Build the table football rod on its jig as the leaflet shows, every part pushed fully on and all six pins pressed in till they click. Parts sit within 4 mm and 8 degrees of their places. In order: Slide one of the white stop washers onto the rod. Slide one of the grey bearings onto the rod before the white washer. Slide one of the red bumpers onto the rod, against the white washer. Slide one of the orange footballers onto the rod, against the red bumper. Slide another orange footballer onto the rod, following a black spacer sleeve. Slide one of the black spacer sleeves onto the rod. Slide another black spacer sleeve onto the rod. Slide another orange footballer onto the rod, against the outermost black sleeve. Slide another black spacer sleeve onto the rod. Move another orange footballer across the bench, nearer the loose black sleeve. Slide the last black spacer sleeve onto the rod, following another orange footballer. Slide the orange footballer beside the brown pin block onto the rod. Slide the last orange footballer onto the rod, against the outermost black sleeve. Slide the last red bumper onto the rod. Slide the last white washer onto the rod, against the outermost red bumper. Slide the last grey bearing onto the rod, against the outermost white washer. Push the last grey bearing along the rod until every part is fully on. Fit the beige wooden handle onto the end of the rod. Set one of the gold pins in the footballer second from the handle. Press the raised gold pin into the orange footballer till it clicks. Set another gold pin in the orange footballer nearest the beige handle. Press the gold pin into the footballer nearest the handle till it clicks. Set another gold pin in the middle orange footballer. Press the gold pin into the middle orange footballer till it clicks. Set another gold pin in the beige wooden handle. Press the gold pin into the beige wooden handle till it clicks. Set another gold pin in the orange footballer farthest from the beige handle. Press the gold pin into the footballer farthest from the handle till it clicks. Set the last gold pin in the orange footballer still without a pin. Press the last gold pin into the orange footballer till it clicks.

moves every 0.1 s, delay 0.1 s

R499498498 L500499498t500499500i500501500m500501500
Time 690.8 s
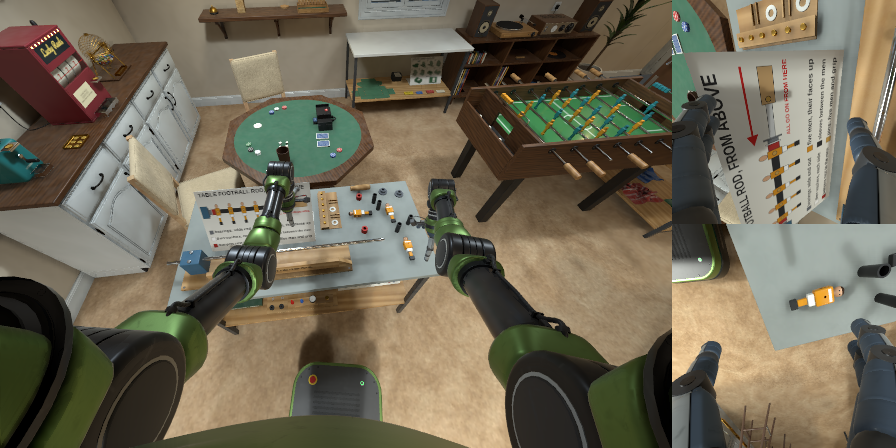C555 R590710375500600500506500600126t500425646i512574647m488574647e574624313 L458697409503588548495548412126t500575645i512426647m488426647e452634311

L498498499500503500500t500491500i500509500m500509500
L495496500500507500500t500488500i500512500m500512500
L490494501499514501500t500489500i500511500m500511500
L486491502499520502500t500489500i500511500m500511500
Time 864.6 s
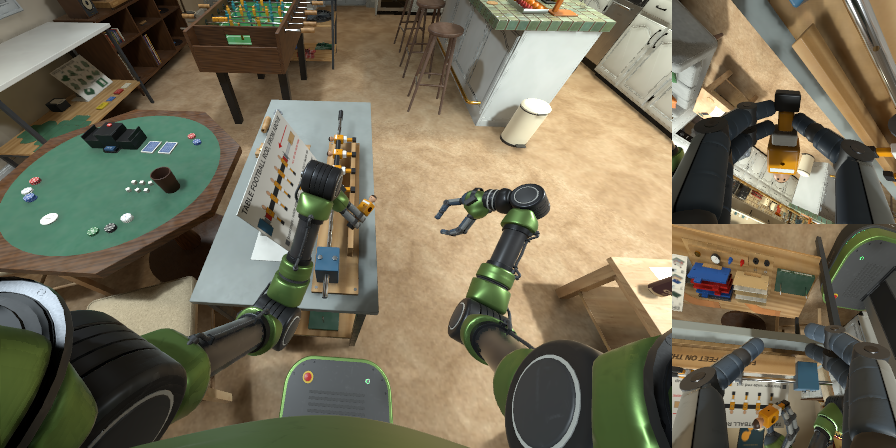C555 R590665366443582495520508402041t500471646i512529647m488529647e579647282 L516648358554584500445536576015t500516645i512484646m488484646e463650286

B493470500
B497485500
hold
hold
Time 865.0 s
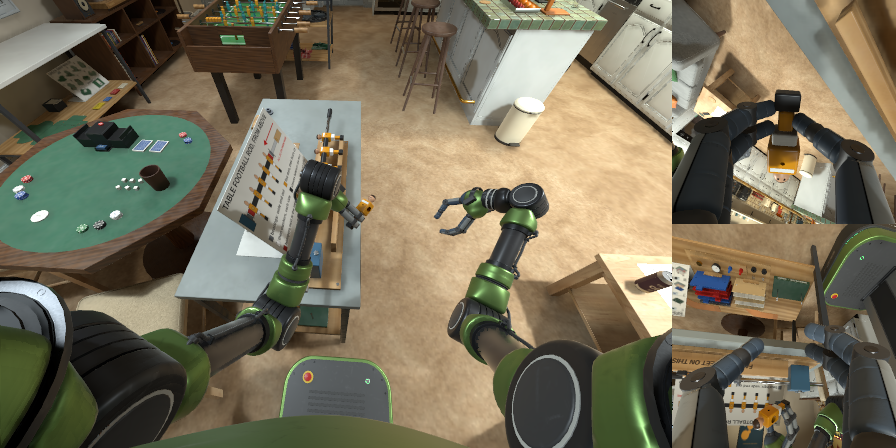C555 R589665366443582495520508402041t500471646i512529647m488529647e581647282 L515648358554584500445536576015t500516645i512484646m488484646e464650285

hold
hold
hold
hold
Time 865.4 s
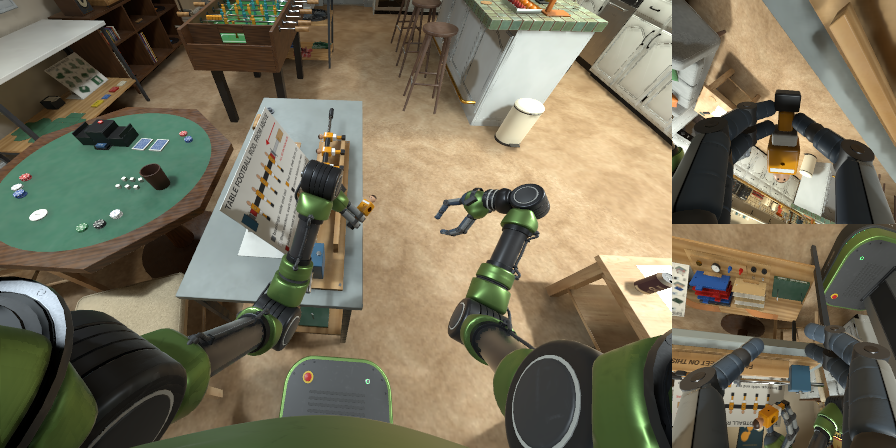C555 R591665366443582495520508402041t500471646i512529647m488529647e583647281 L516648358555584499445536576015t500516645i512484646m488484646e467650284

hold
hold
hold
B501497503
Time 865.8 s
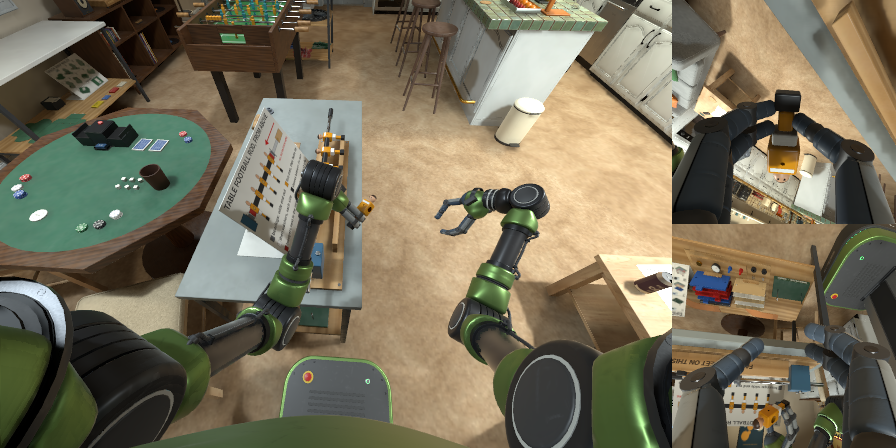C555 R591665366443582495520508402041t500471646i512529647m488529647e583647281 L516648358555584500445536576015t500516645i512484646m488484646e466650284

B502491509
B503482517
B504474525
B506466532
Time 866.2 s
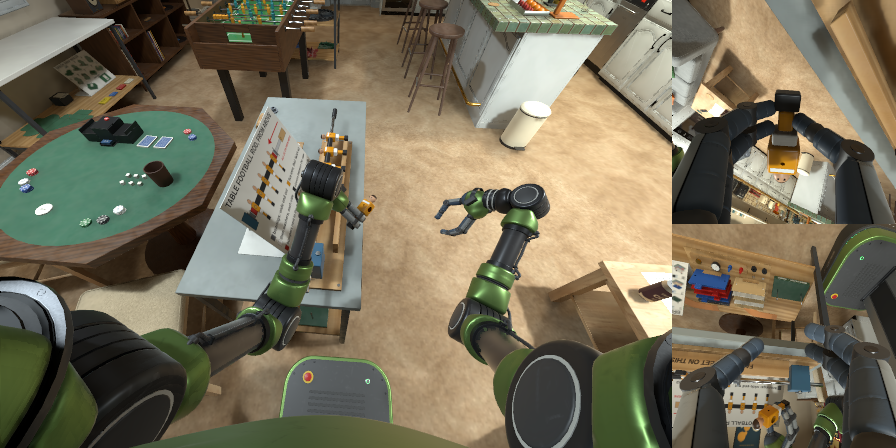C555 R591665366444582495520508402041t500471646i512529647m488529647e583647280 L517648358555584499445536576015t500516645i512484646m488484646e467650285

B508459539
B510452546
B512447552
B513442557
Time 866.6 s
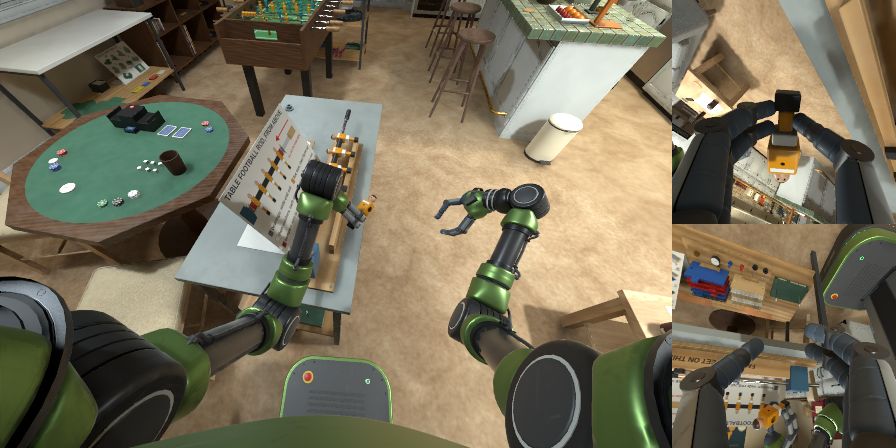C555 R591665366443582495520508402041t500471646i512529647m488529647e582647280 L516648358555584500445536576015t500516645i512484646m488484646e465650285

B514438561
B515434564
B515432567
B516430568
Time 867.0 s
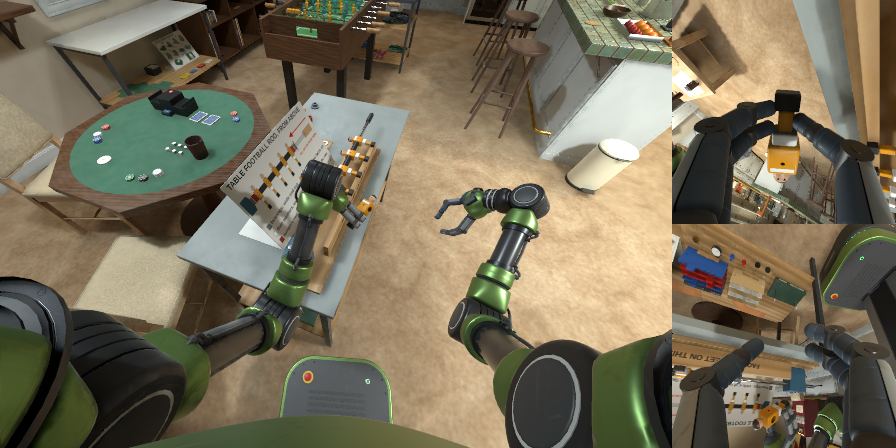C555 R591665366443582495520508402041t500471646i512529647m488529647e581647279 L516648358555584500445536576015t500516645i512484646m488484646e464650285

B516430569
B516430568
B515432567
B515434564
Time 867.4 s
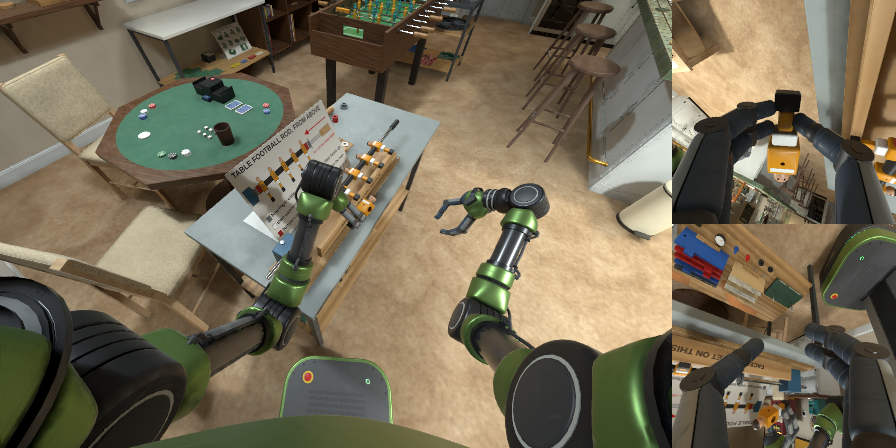C555 R591665366443582495520508402041t500471646i512529647m488529647e581647279 L516648358555584500445536576015t500516645i512484646m488484646e464650285

B514438561
B513442557
B511447552
B510453545
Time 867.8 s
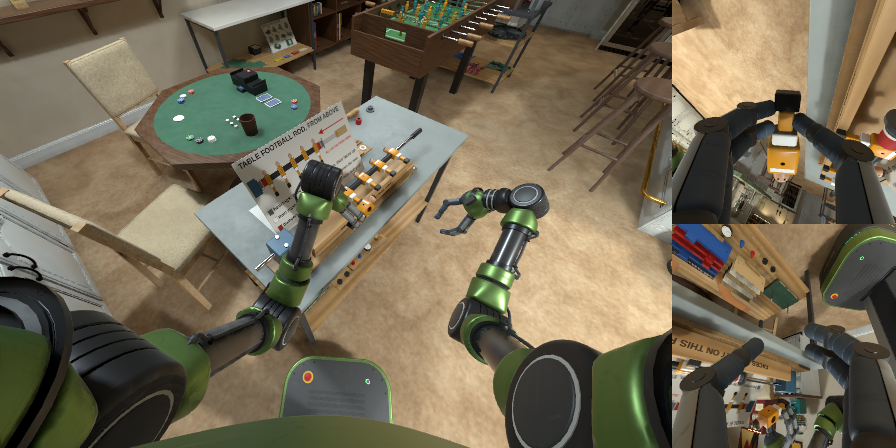C555 R590665366443582495520508402041t500471646i512529647m488529647e581647280 L516648358554584500445536576015t500516645i512484646m488484646e464650285

B508460539
B507467532
B505474525
B503482517
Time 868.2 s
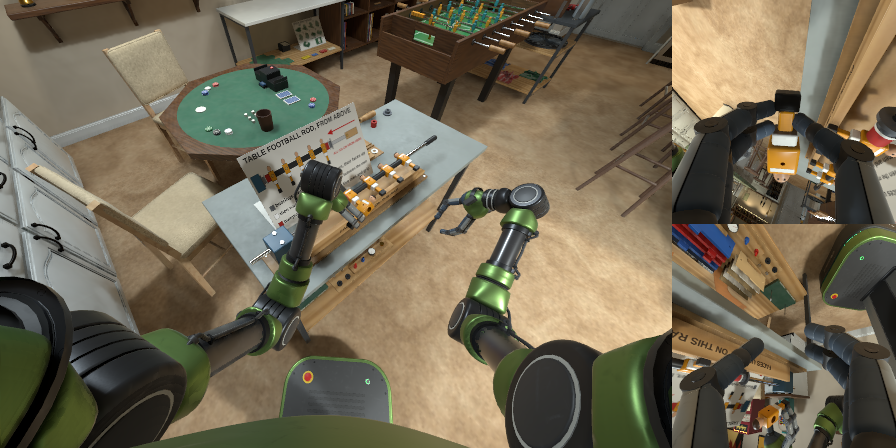C555 R590665366443582495520508402041t500471646i512529647m488529647e581647280 L515648358554584500445536576015t500516645i512484646m488484646e465650284

B501491509
B501497503
B501497501
B503493502
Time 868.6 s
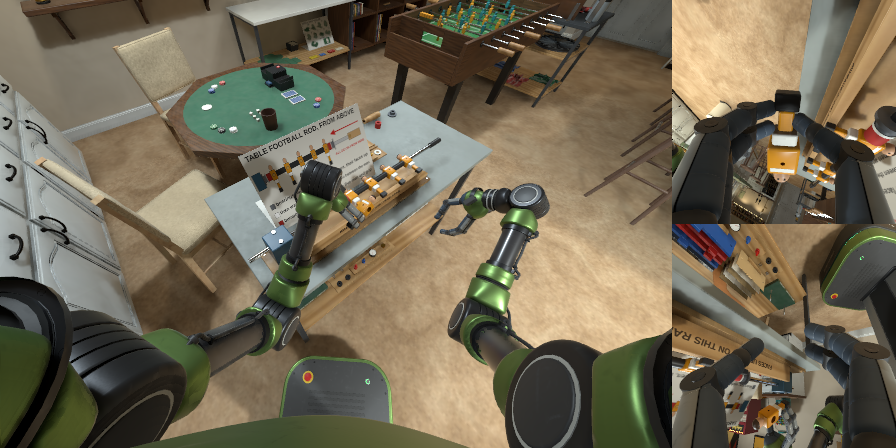C555 R590665366443582495520508402041t500471646i512529647m488529647e583647281 L516648358555584500445536576015t500516645i512484646m488484646e466650284

B504488504
B506484505
B508481507
B510477508
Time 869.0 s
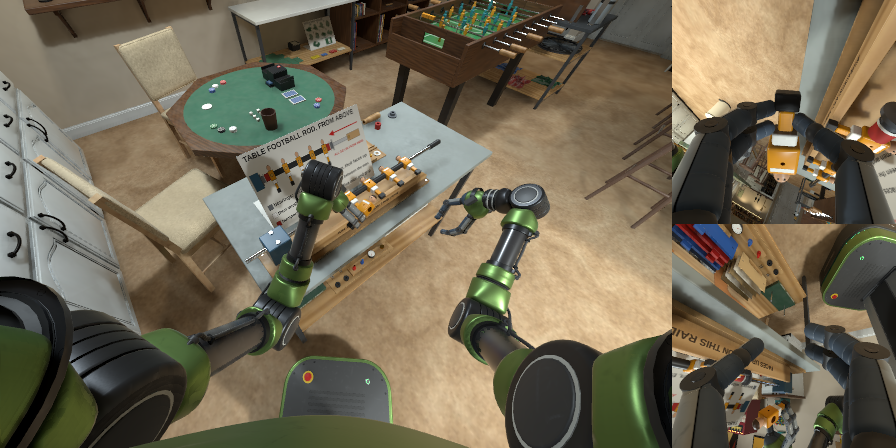C555 R591665366443582495520508402041t500471646i512529647m488529647e582647281 L516648358555584499445536576015t500516645i512484646m488484646e466650284

B511474509
B512470510
B514467511
B515463513
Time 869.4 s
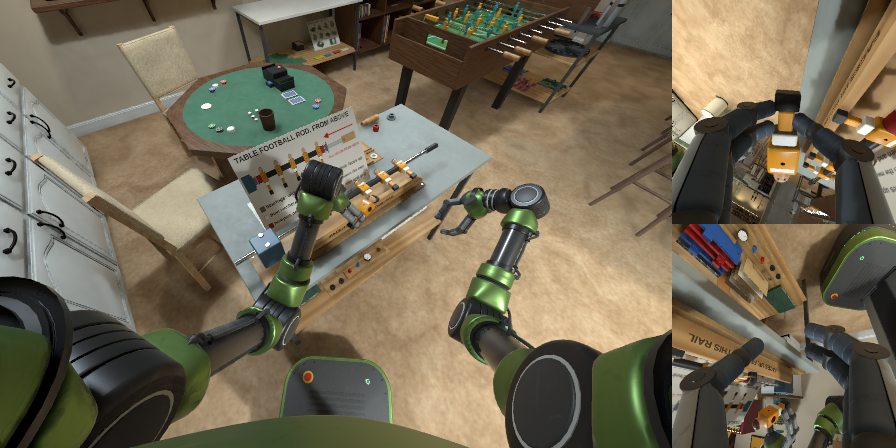C555 R591665366443582495520508402041t500471646i512529647m488529647e582647280 L516648358555584500445536576015t500516645i512484646m488484646e465650284

B516460514
B518456515
B520453516
B521450517
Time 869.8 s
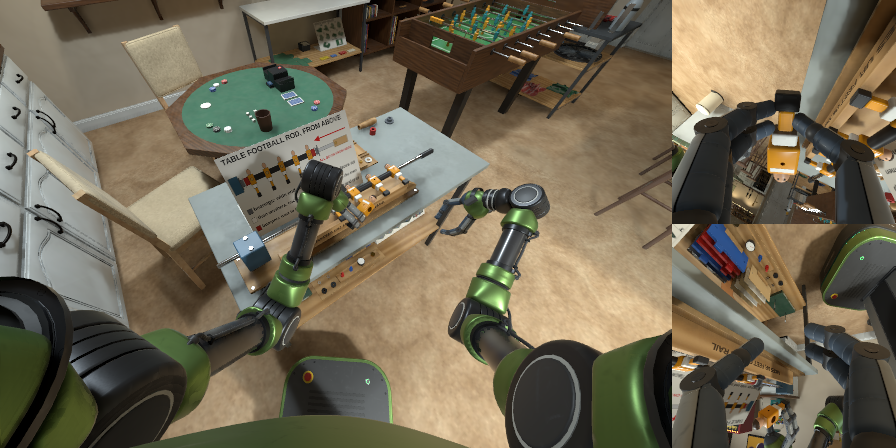C555 R591665366443582495520508402041t500471646i512529647m488529647e581647280 L516648358555584500445536576015t500516645i512484646m488484646e465650284

B522448518
B523445519
B524443520
B525440521
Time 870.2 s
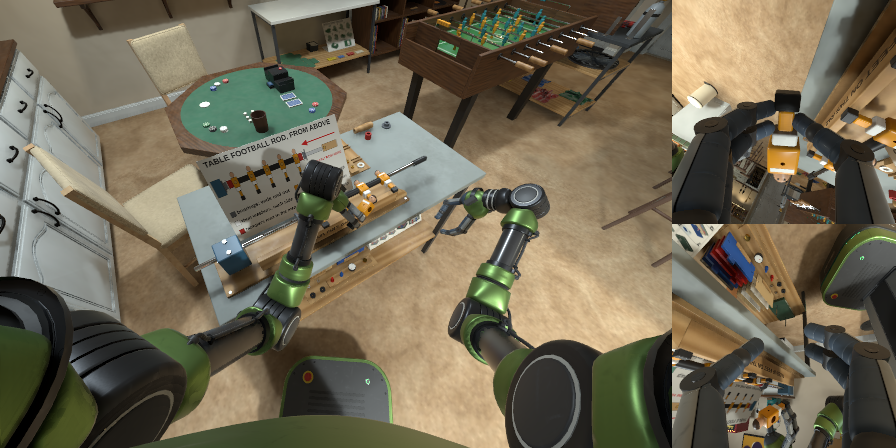C555 R591665366443582495520508402041t500471646i512529647m488529647e581647280 L516648358555584500445536576015t500516645i512484646m488484646e464650284

B526438521
B527436522
B528434523
B529432524
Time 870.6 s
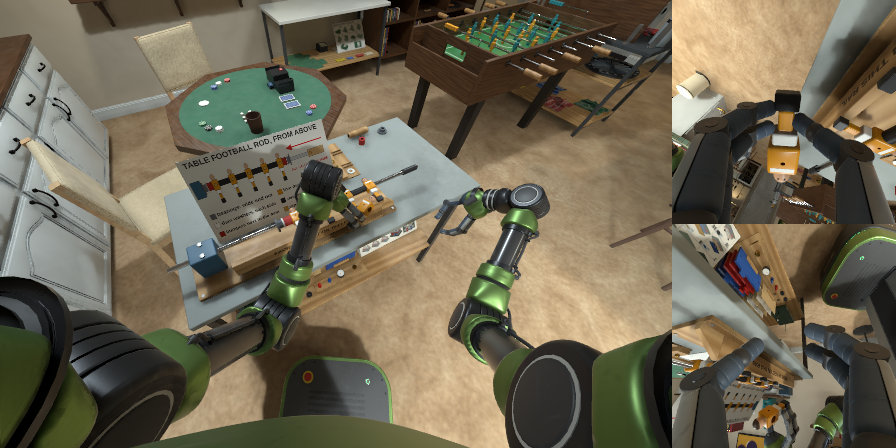C555 R591665366443582495520508402041t500471646i512529647m488529647e580647280 L516648358555584500445536576015t500516645i512484646m488484646e463650284

Lt500488496i500514494m500514494 B529430524
B530429524
B530428525
B531428525
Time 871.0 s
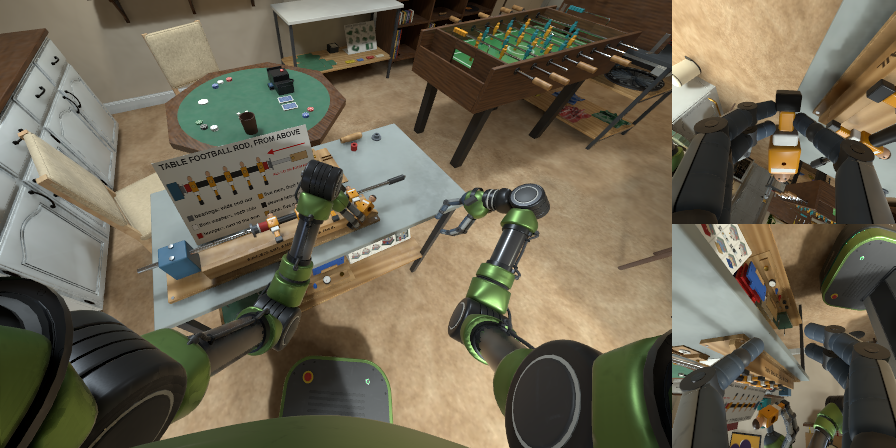C555 R591665366443582495520508402041t500471646i512529647m488529647e580647279 L516648358555584500445536576015t500517645i512485645m488485646e463650284

Lt500486495i500512496m500512496 B531427526
R499499499 B532426526
B532425526
B532425525
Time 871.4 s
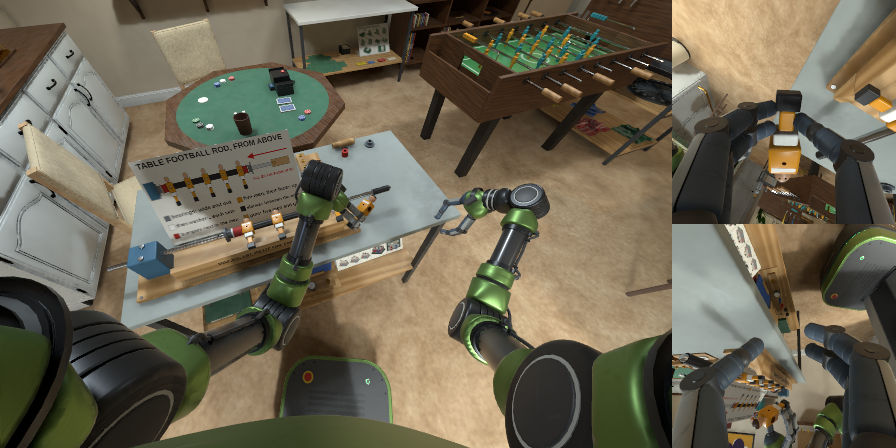C555 R591665366443582495520508402041t500471646i512529647m488529647e580647279 L516648358555584500445536576015t500517645i512485646m488485646e463650284

B531425525
B531426526
B532426526
B532427526
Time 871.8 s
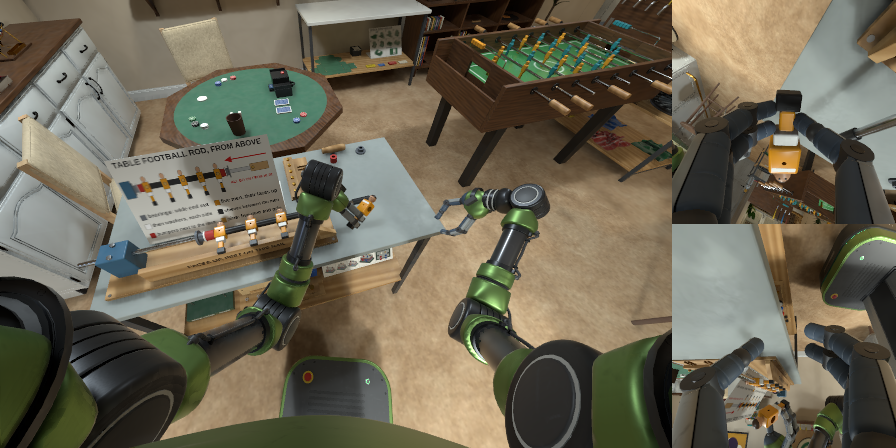C555 R591665366443582495520508402041t500471646i512529647m488529647e579647279 L516648358554584500445536576015t500517645i512485646m488485646e463650284

B531427525
B530429525
B530429524
B529431524
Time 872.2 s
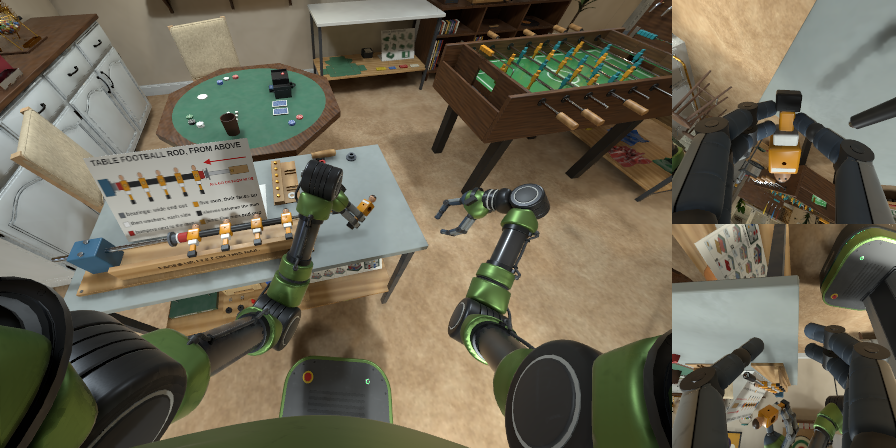C555 R591665366443582495520508402041t500471646i512529647m488529647e580647279 L516648358554584500445536576015t500517645i512485646m488485646e463650284

B528432523
B527435523
B527436522
B526439521
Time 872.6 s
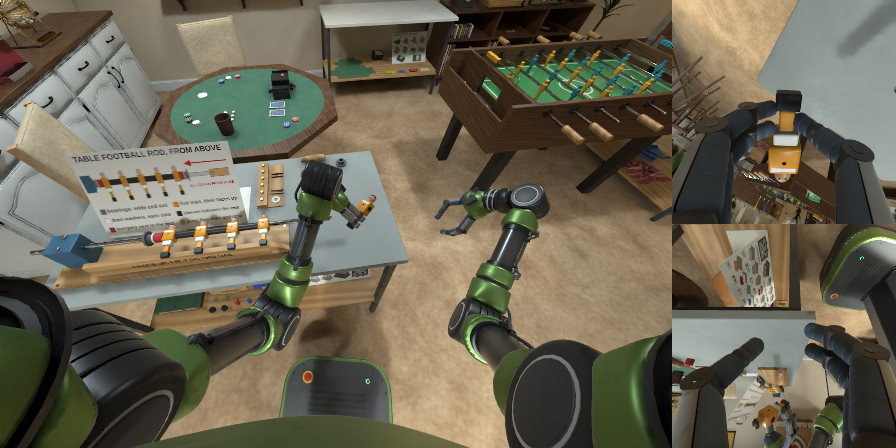C555 R590665366443582495520508402041t500471646i512529647m488529647e580647279 L516648358554584500445536576015t500517645i512485646m488485646e463650284

B525441520
B524443520
B523445519
B522448518
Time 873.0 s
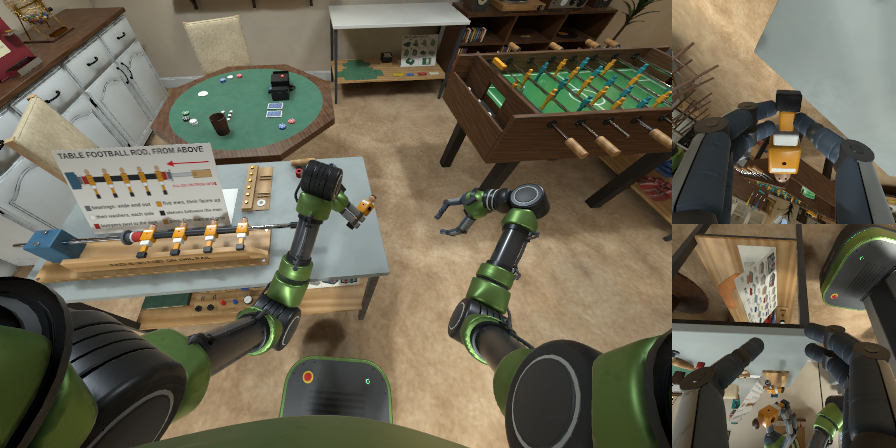C555 R591665366443582495520508402041t500471646i512529647m488529647e580647280 L516648358555584500445536576015t500517645i512485646m488485646e464650284

B520451517
B519454516
B517458515
B516461513
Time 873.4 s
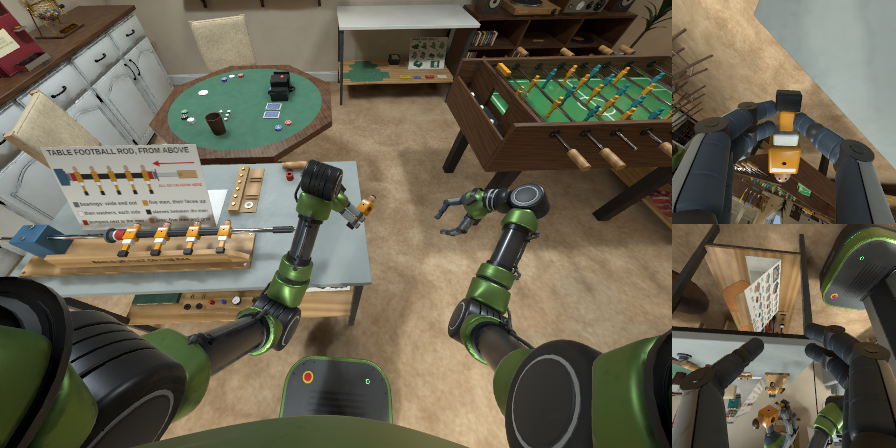C555 R590665366443582495520508402041t500471646i512529647m488529647e581647280 L516648358554584500445536576015t500517645i512485646m488485646e464650284

B515464512
B514467511
B512471510
B510474509
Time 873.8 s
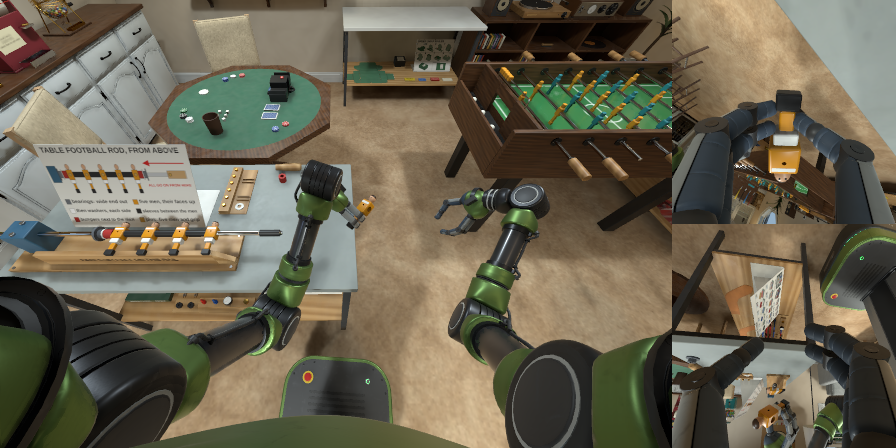C555 R590665366443582495520508402041t500471646i512529647m488529647e581647280 L516648358554584499445536576015t500517645i512485646m488485646e464650284

B509478508
B507482506
B506486505
B504490504
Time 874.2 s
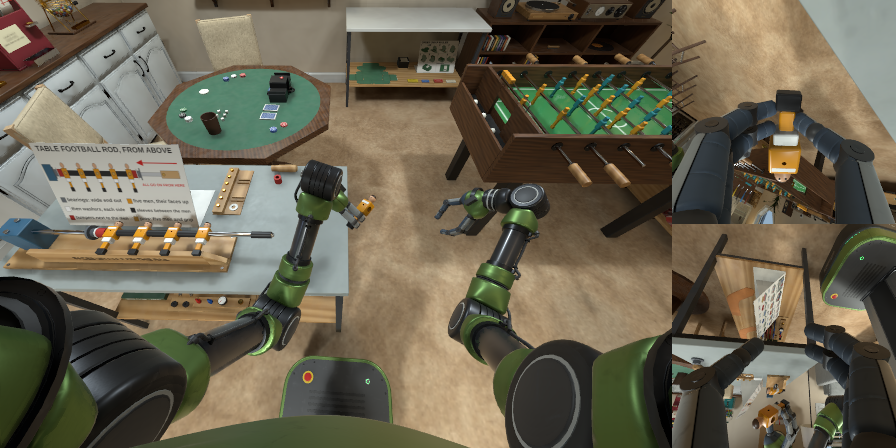C555 R590665366443582495520508402041t500471646i512529647m488529647e582647281 L516648358554584499445536576015t500517645i512485646m488485646e465650284

B503494502
hold
hold
hold
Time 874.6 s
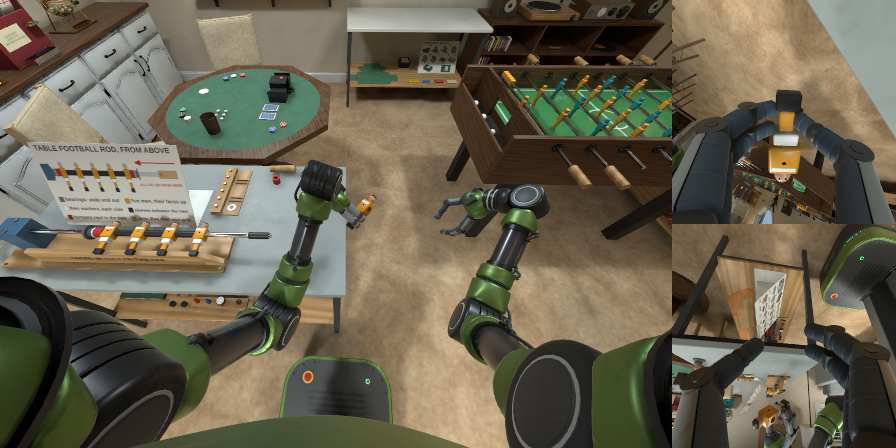C555 R590665366443582495520508402041t500471646i512529647m488529647e583647281 L516648358554584499445536576015t500517645i512485646m488485646e466650284

B500499502
B501496506
B503491513
B504485520
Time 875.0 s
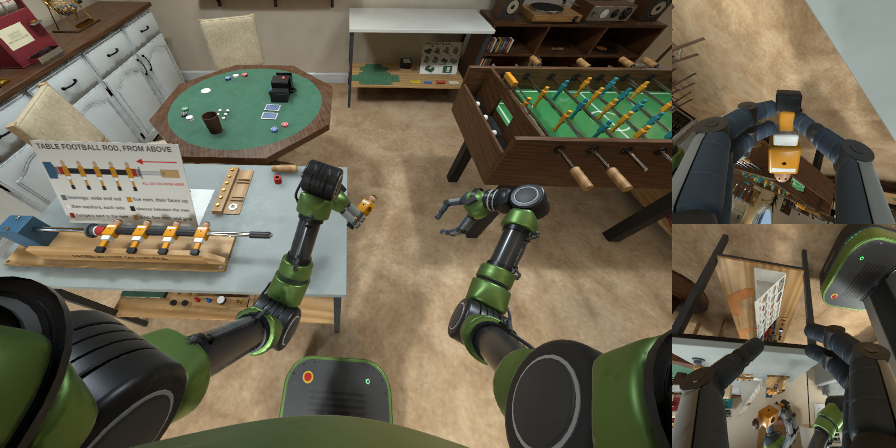C555 R591665366443582495520508402041t500471646i512529647m488529647e583647281 L516648358555584500445536576015t500517645i512485646m488485646e467650285

B506480527
B507475534
B509471541
B510467548
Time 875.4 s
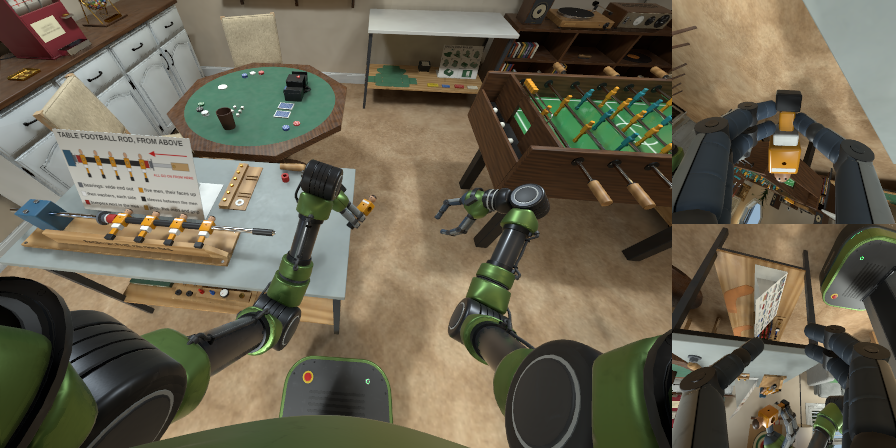C555 R591665366443582495520508402041t500471646i512529647m488529647e583647280 L516648358555584500445536576015t500517645i512485646m488485646e466650285

B512463554
B514458559
B515455564
B516452569
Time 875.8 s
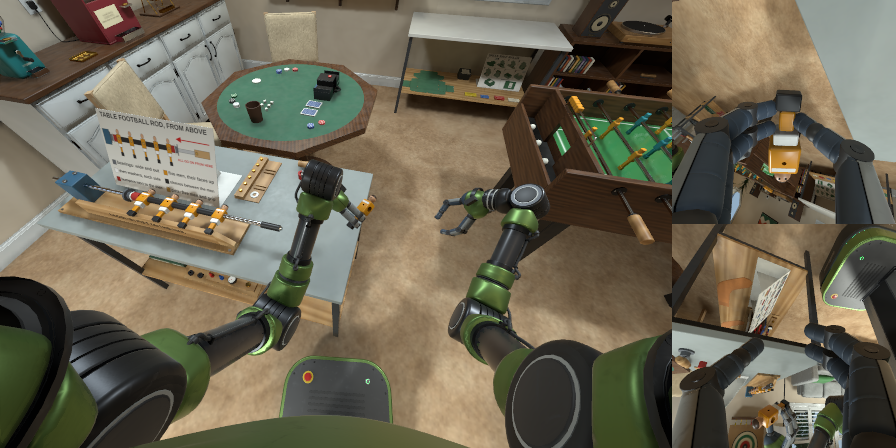C555 R591665366443582495520508402041t500471646i512529647m488529647e583647279 L516648358555584500445536576015t500517645i512485646m488485646e466650285

B517449574
B519445578
Lt500485494 B520443582
B520442584
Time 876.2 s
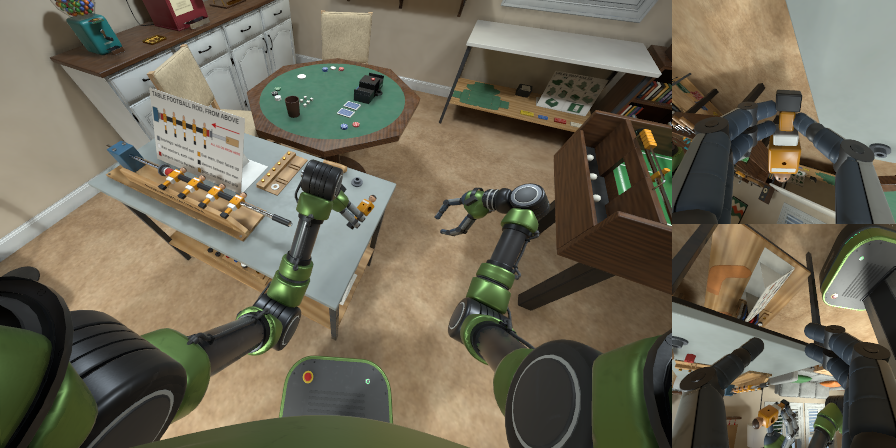C555 R591665366443582495520508402041t500471646i512529647m488529647e582647279 L516648358555584500445536576015t500517645i512485646m488485646e465650286

B521441586
B522439588
B522438590
B522438590
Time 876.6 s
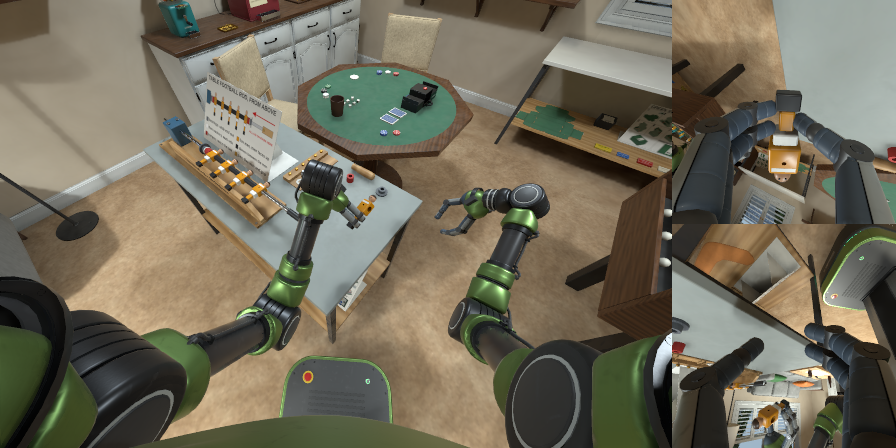C555 R591665366443582495520508402041t500471646i512529647m488529647e582647278 L516648358555584500445536576015t500517645i512485646m488485646e465650286

B522438590
B522438590
B521439589
B521440586
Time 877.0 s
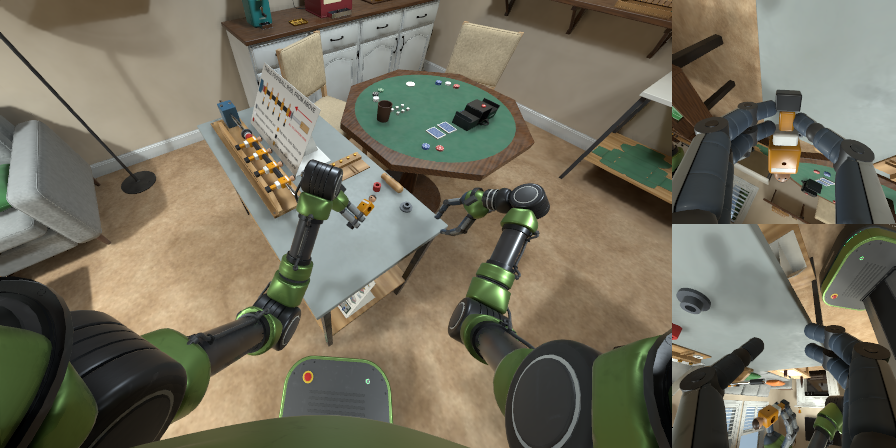C555 R591665366443582495520508402041t500471646i512529647m488529647e581647278 L516648358555584500445536576015t500517645i512485646m488485646e465650285

B521441583
B520443581
B518446578
B517449574
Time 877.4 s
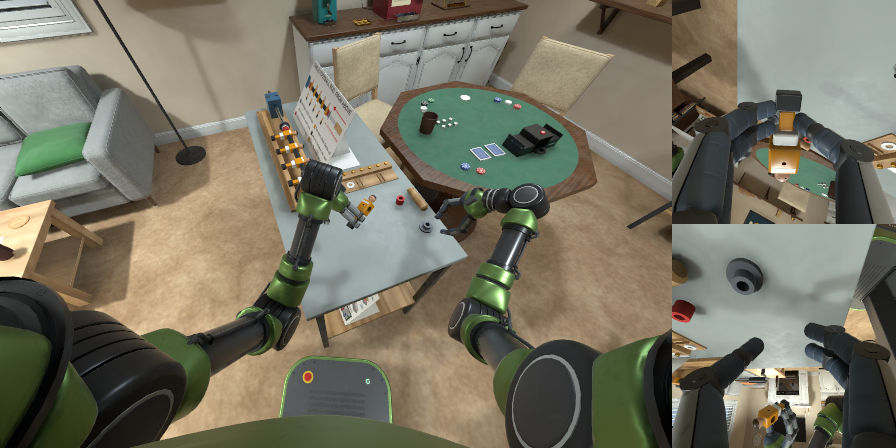C555 R590665366443582495520508402041t500471646i512529647m488529647e581647279 L516648358554584499445536576015t500517645i512485646m488485646e465650285

B516452569
B515455565
B514459559
B512463553
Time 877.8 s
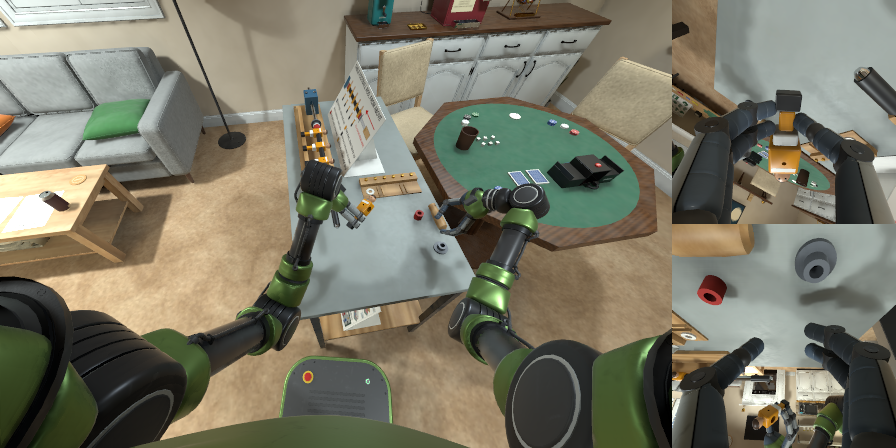C555 R590665366443582495520508402041t500471646i512529647m488529647e582647279 L516648358555584500445536576015t500517645i512485646m488485646e465650285

B510467547
B508471541
B507476534
B506481527
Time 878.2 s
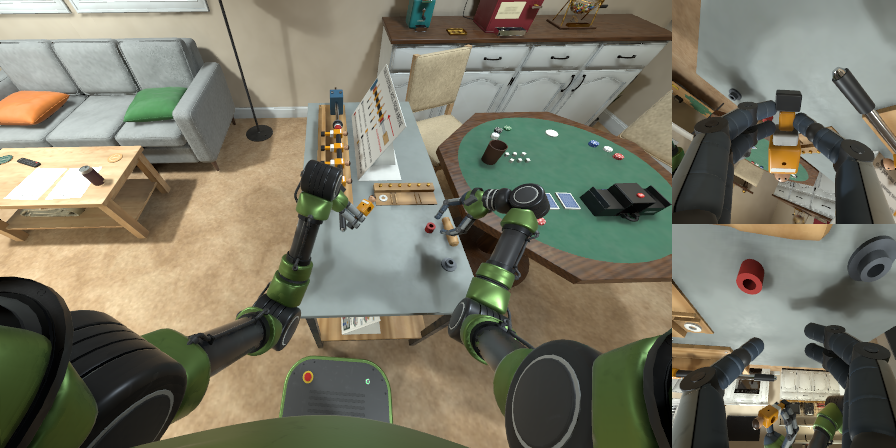C555 R590665366443582495520508402041t500471646i512529647m488529647e582647280 L516648358555584499445536576015t500517645i512485646m488485646e465650285

B505486521
B503491514
hold
hold
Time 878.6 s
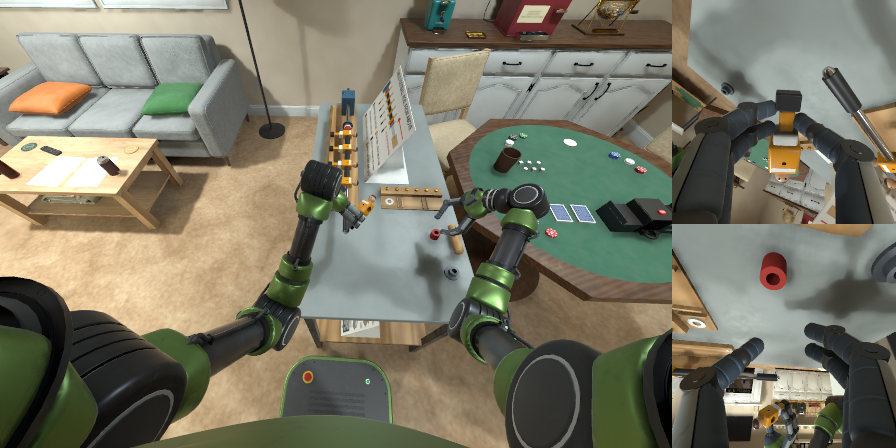C555 R590665366443582495520508402041t500471646i512529647m488529647e582647281 L516648358554584499445536575015t500517645i512485646m488485646e466650284

hold
R500502500500500499500 L497502497501504503500
R502506503499500498500 L495506495503509506500
R504512505498499496500 L490511490505516511500
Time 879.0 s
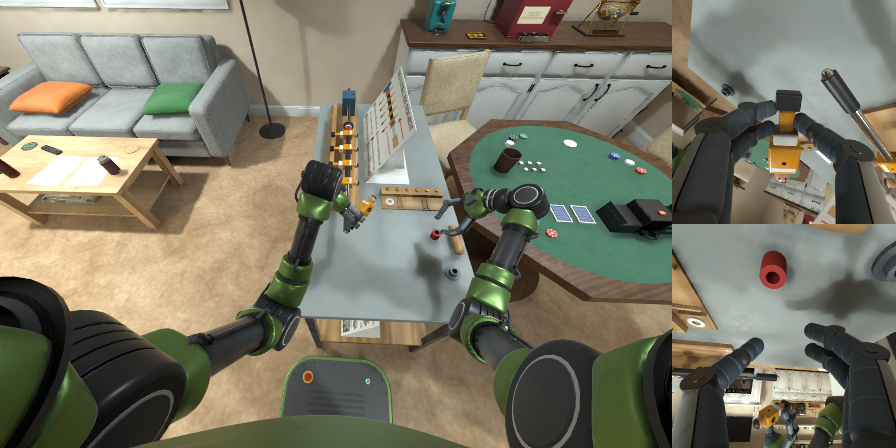C555 R591665366444583495520508402041t500471646i512529647m488529647e583647281 L516649358553585499446535577015t500517645i512485646m488485646e467650285

R505515507498499495500 L485516485507522516500
R505519507497499493500 L479521481508529521500
R505520508497499492500 L474526479510534525500
R505519507497499493500 L471529482510535527500
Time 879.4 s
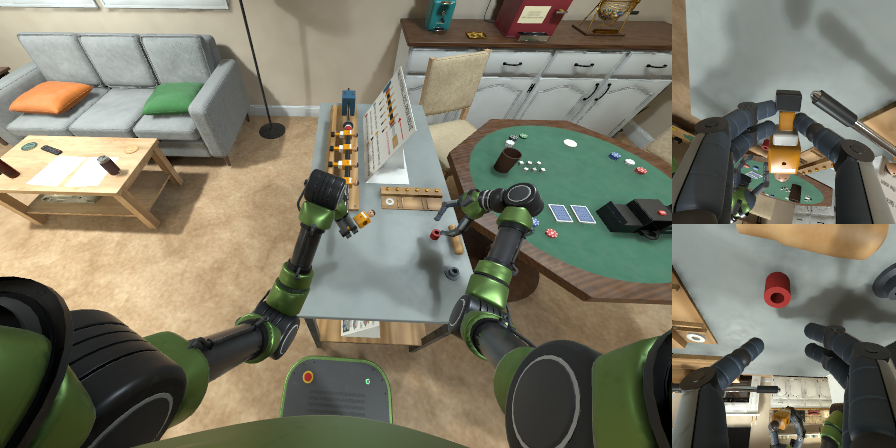C555 R593671368449585492522504402041t500471646i512529647m488529647e583646283 L510655353535594494464520591015t500517645i512485646m488485646e466652280

R504515506498499494500 L471531487510533527500
R503509504 L475528496509527524500
L480524502508520519500
L487515504505511512500
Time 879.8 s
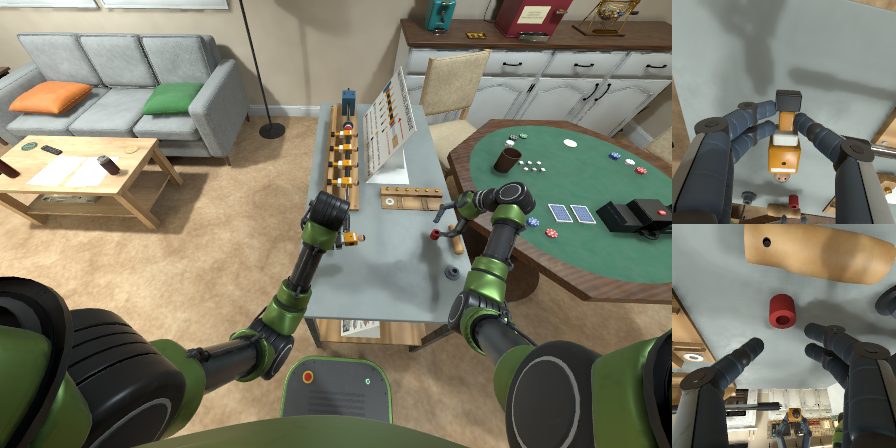C555 R595676371454588489523500403041t500471646i512529647m488529647e583645285 L501665349503600497496503600015t500517645i512485646m488485646e463655271

L493508502
hold
hold
hold
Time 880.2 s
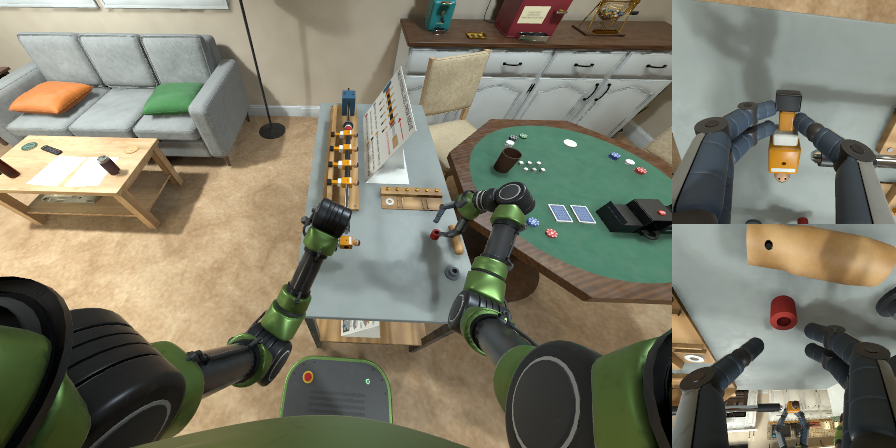C555 R595676371454588489523500403041t500471646i512529647m488529647e583645285 L498668350495600500503500600015t500517645i512485646m488485646e461656269

R499506499 L499500505501502498500
R499514499500501500500 L499500511501503498500
R499521499 L499500515501503498500
R499522499 L499499515
R499520499 L500499514
